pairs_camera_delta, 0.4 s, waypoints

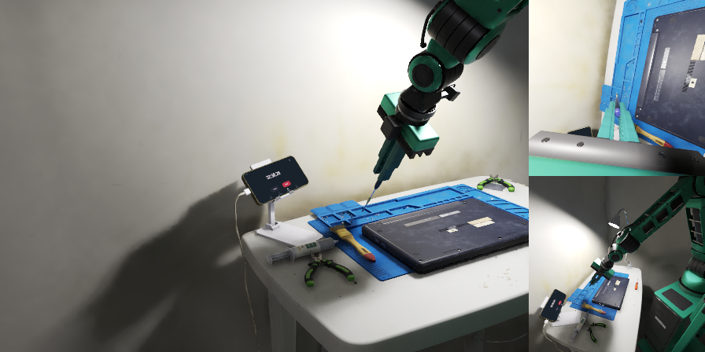R 248 -9 1018, -14 63 77, 34 76 -56, 9. Camera 460, -8 -95 -31

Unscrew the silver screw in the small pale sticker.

position x=+0 y=+3 z=+1 rotation rx=+0.0 ry=+0.4 rz=+0.2 grip=-9
